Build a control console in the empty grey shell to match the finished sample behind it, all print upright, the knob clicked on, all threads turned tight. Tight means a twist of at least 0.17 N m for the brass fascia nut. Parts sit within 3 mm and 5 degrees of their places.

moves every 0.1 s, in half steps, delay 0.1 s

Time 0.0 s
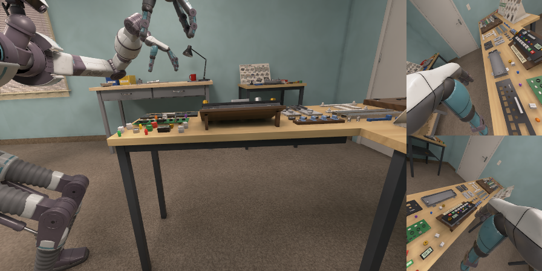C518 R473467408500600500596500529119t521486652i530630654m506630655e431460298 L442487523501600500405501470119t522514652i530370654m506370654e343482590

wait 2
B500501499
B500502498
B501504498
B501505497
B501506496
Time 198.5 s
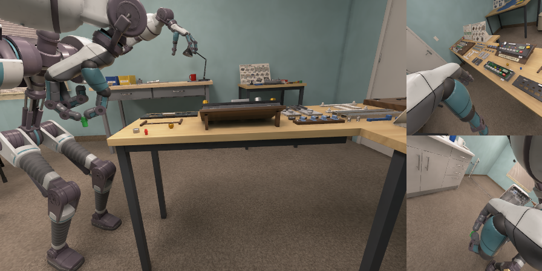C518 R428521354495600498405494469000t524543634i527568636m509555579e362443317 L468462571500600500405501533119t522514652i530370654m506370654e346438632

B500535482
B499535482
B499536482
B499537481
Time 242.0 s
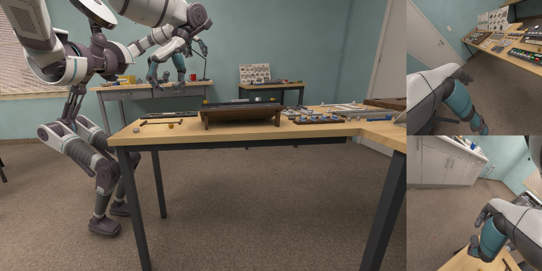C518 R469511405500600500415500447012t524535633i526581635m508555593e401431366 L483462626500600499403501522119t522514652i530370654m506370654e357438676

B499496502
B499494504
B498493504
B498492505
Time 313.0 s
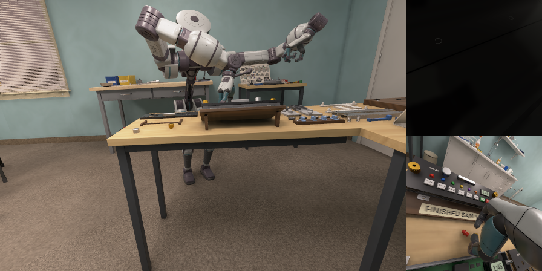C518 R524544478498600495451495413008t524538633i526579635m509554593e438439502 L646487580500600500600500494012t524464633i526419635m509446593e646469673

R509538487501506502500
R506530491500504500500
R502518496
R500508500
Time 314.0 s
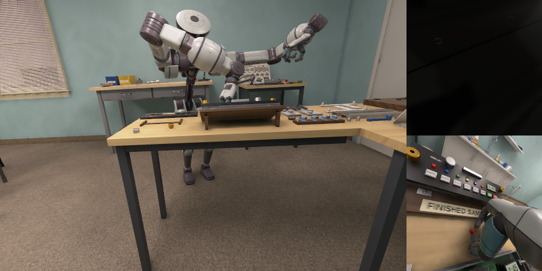C518 R526552476497600496448495415008t524538633i526579635m509554593e442445501 L646487580500600500600500494012t524464633i526419635m509446593e646469673

R500506500
R500506500
R500506500
R500506500
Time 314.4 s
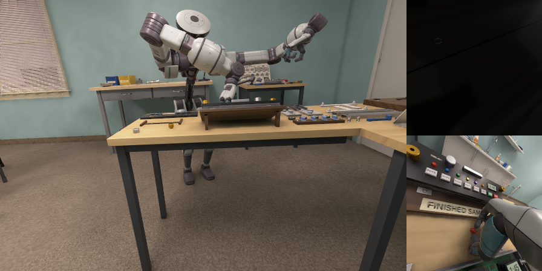C518 R526553476497600496448495415008t524538633i526579635m509554593e442445501 L646487580500600500600500494012t524464633i526419635m509446593e646469673

R500500500
Rt500499500
hold
hold
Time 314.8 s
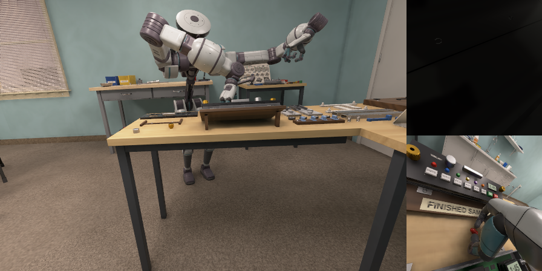C518 R526553476497600496448495415008t524538633i526579635m509554593e442445501 L646487580500600500600500494012t524464633i526419635m509446593e646469673

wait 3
Rt500504500i500496500
Rt500505500i500495500
Ri501495500
Rt500503500i501495500
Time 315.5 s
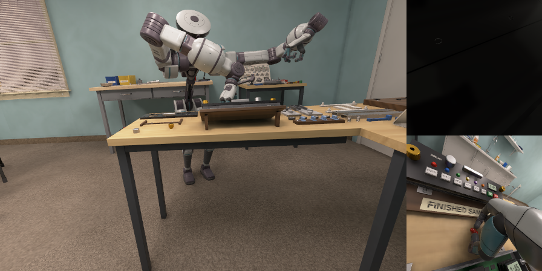C518 R526553476497600496448495415003t524541633i527575635m509554593e442445501 L646487580500600500600500494012t524464633i526419635m509446593e646469673

Rt500502500i501495500
Rt500502500i500495500
Rt500499500i499500500
Rt500501499i500499499m500500499
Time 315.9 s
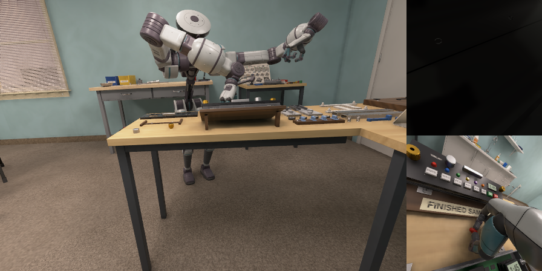C518 R526553476497600496448495415000t524543633i527570636m509554593e442445501 L646487580500600500600500494012t524464633i526419635m509446593e646469673

Rt501503498i501497498m500499496
hold
Rt501504499i501496499m500500496
Rt500504499m500500496
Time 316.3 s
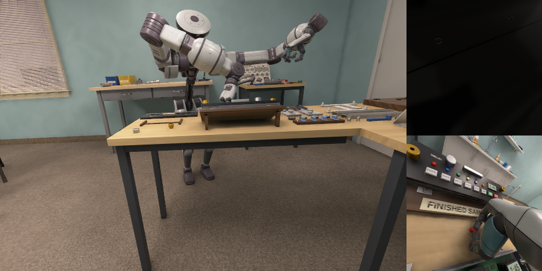C518 R526553476497600496448495415000t524543632i528570635m509553589e442445501 L646487580500600500600500494012t524464633i526419635m509446593e646469673

Rm500500496
Rt500504499i500496498m500500496
Rm500500496
R500494500m500500496
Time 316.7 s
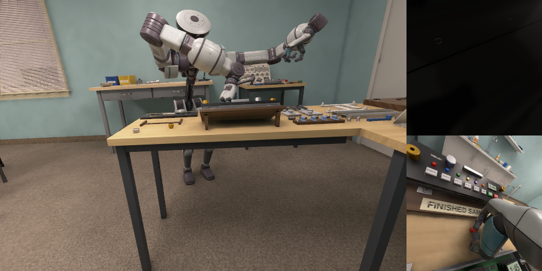C518 R526553476497600496448495415000t524544633i527569635m509554585e442445501 L646487580500600500600500494012t524464633i526419635m509446593e646469673

R500486500
R500470500m500501497
R500450500
R498442501496502498500 L491500494
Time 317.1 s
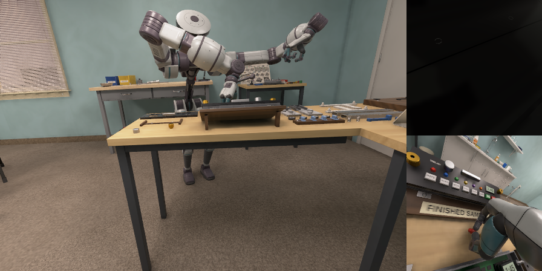C518 R526548476497600496448495415000t524544633i527569635m509554580e441444501 L646487580500600500600500494012t524464633i526419635m509446593e646469673

R498450504490506495500m500501498 L480500484500502500500
R498462504483508487500 L464500468500506500500
R498476504477510482500 L447500453500508500500
R498484504474512481500 L433500443500510500500
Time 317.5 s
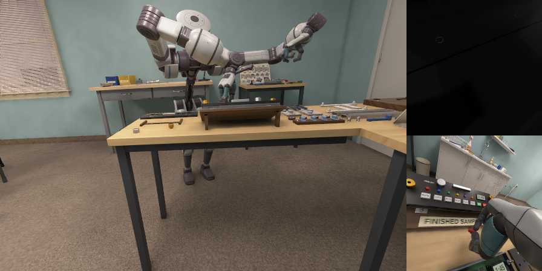C518 R526538476504599486444490418000t524544633i527569635m509556578e438438503 L641487575500600500600500492012t524464633i526419635m509446593e646469670

R498486504474512481500e502490503 L427500437501512502500
R498486504473512479500 L425500434501514502500
R496488505473512479500 L422500433501514502500e505486429
R497492507475512478500 L422500433499516503500
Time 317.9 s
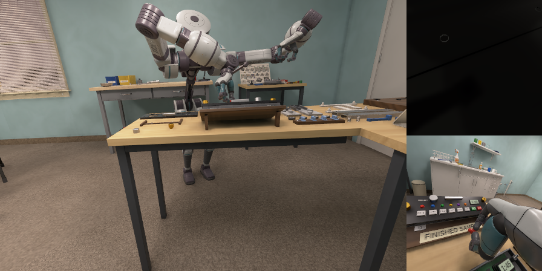C518 R526534476516592465434484426000t524544633i527569635m509556578e437436503 L625487561499600501598501482012t524464633i526419635m509446593e648468657

R499492506473512477500 L422498433498516501500
R499492506473510477500 L424500435500518500500
R499492506475510475500 L424500435501518502500
R500494507475510475500 L422500433499518503500e487490411
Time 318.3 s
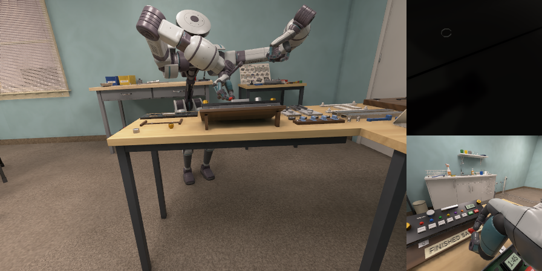C518 R526531477528580446426482435000t524544633i527569635m509556578e438438502 L608487547499600502595501469012t524464633i526419635m509446593e647466639

R501494506475510475500 L422500433499520503500e482484412
R501494506475508475500 L424498435499520503500
R501494506477508474500 L424500435498520501500
R501494506477508474500e527508502 L424500435500520500500
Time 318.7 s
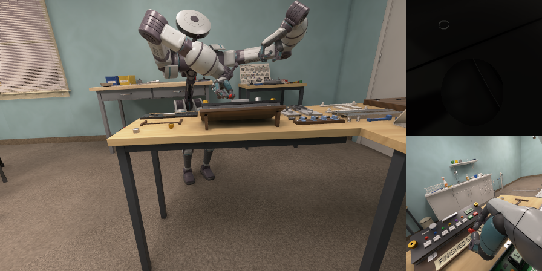C518 R526529477536564432419485443000t524544633i527569635m509556578e441442501 L593486534498600502590503457012t524464633i526419635m509446593e643463619

R503494505476508473500e540496508 L424500435501520502500e462488406
R506494506476506473500e539502506 L424500435499520503500
R505494508477506474500 L424498435498520501500
R505498508479504473500 L422502433500520500500
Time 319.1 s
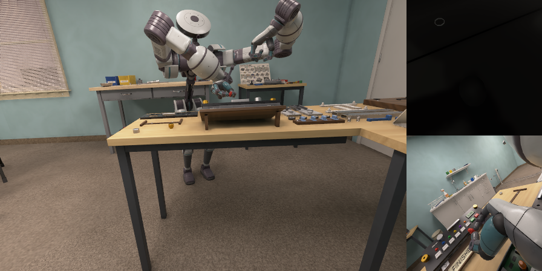C518 R528527478544540420414493450000t524544633i527569635m509556578e447444502 L574486518498600503581504442012t524464633i526419635m509446593e635461598

R508494505477504472500 L421500431498518501500e443490413
R509496506477504472500e540514503 L422500433498518501500e439488418
R511494510479504473500e564482519 L425498436498518501500e435490418
R511496510482502478500e566474522 L423500437498516501500e429498417
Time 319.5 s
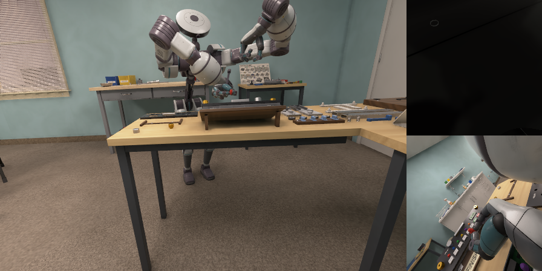C518 R529525480547516413412504453000t524544633i527569635m509556578e453448502 L557486503497600504572505431012t524464633i526419635m509446593e622460577

R509492506486502485500e551472520 L424500435498514501500e424496420
R502496503494502490500e531482511 L424508435498514501500e423496426
R501498502 L425518436500514500500e420500432
L434538444500512500500e430512445
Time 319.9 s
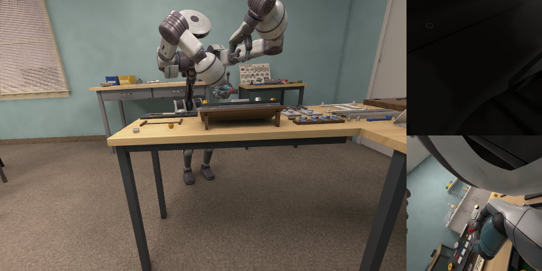C518 R531523481547503412412509453000t524544633i527569635m509556578e464444506 L540487489497600505564506423012t524464633i526419635m509446593e605460560

R500500500501500502500 L446564456497508499500e447524458
L467578471497504499500e472532478
L487580487498502501500e492538491
L499562498e506530501
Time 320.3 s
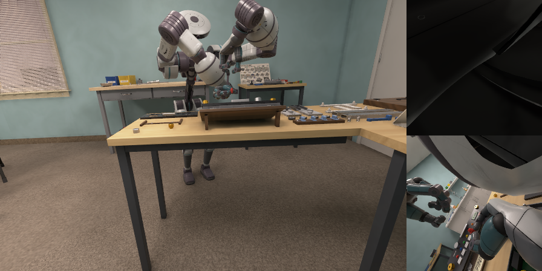C518 R531523481547504412412509453000t524544633i527569635m509556578e464444506 L530501481497600505560506420012t524464633i526419635m509446593e592464550

L501538502
L500516500
hold
hold
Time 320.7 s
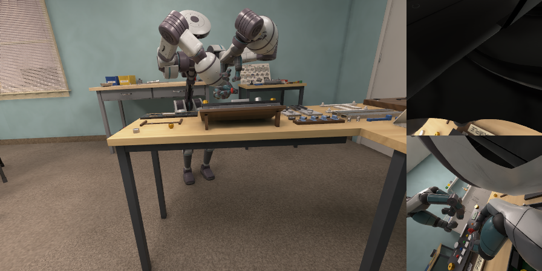C518 R531523481547504412412509453000t524544633i527569635m509556578e464443506 L530508481497600505559506420012t524464633i526419635m509446593e593469550

hold
hold
L504506502
L506514506502500499500
L508520509503500501500
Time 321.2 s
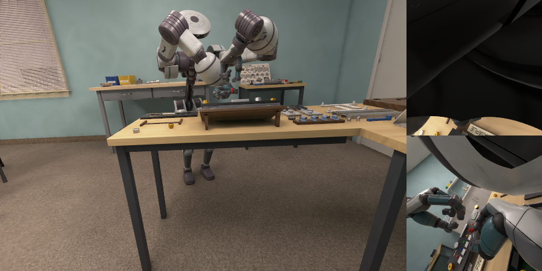C518 R531523481547504412412509453000t524544633i527569635m509556578e464443506 L530509481497600504559505420012t524464633i526419635m509446593e593469550

L508522509504500502500
L509524506506500501500
L505526504506500501500
L501522502
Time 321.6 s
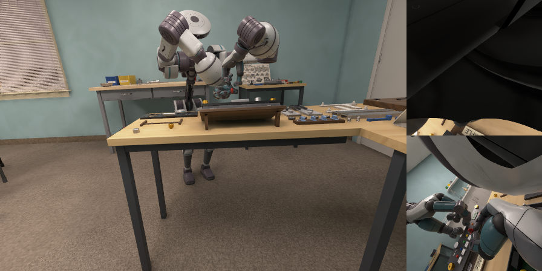C518 R531523481547504412412509453000t524544633i527569635m509556578e464443506 L532514483496600508559509420012t524464633i526419635m509446593e595473551

L501514502503500501500
L500508500
L500508500e497498499
Le500494500
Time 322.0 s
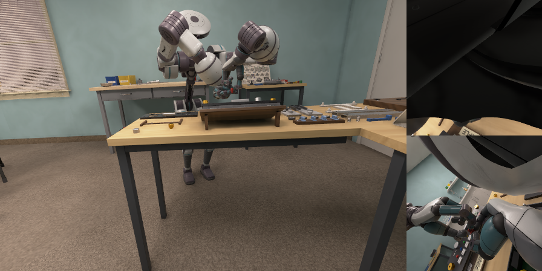C518 R531523481547504412412509453000t524544633i527569635m509556578e464443506 L532517483495599510559510420012t524464633i526419635m509446593e595475551

hold
hold
hold
hold
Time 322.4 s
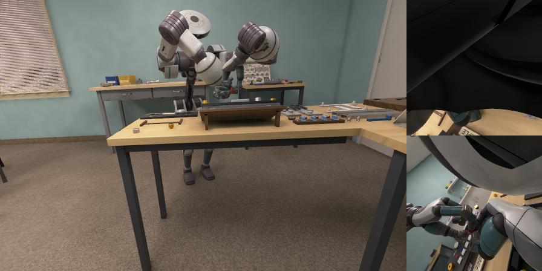C518 R531523481547504412412509453000t524544633i527569635m509556578e464443506 L532518483495599509559510420012t524464633i526419635m509446593e595475551

Lt500499500i500501500
Lt499496500i500505500
hold
Lt500497500i501505500
Lt500498500i500505500
Lt500498500i500505500
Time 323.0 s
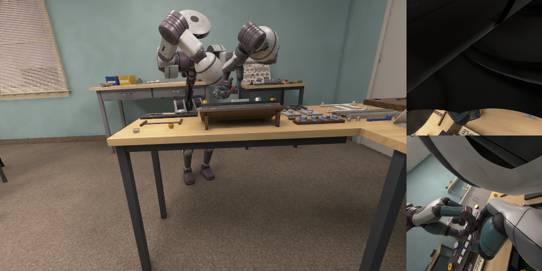C518 R531523481547504412412509453000t524544633i527569635m509556578e464443506 L532518483495599509559510420006t524461633i526424635m509446593e595475551

Lt500497500i500505500
Lt500497500i500505500
Lt500496500i500505500
Lt500496500i500505500
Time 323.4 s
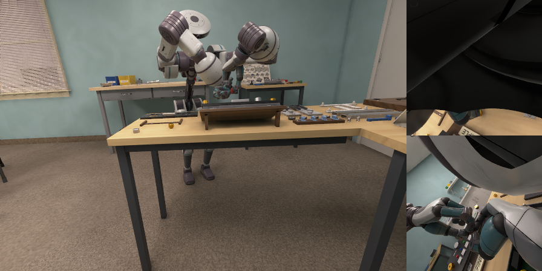C518 R531523481547504412412509453000t524544633i527569635m509556578e464443506 L532518483495599509559510420000t524458633i527430635m509446593e595475551

Lt501500500i500501500
Lt501498498i501502498m500500499
Lt501497498i501504497m500501496
hold
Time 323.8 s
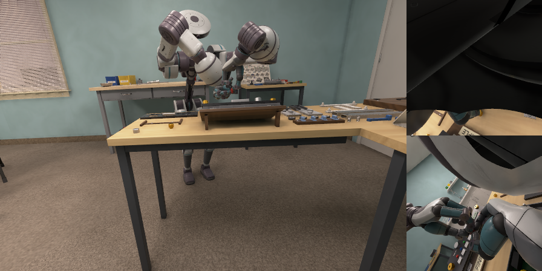C518 R531523481547504412412509453000t524544633i527569635m509556578e464443506 L532518483495599509559510420000t524457633i527431636m509446593e595475551

Lt500495499i500505498m500500496
Lt500495498i501505498m500500496
Lm500500496
Rt501503499i501497499 Lm500500496
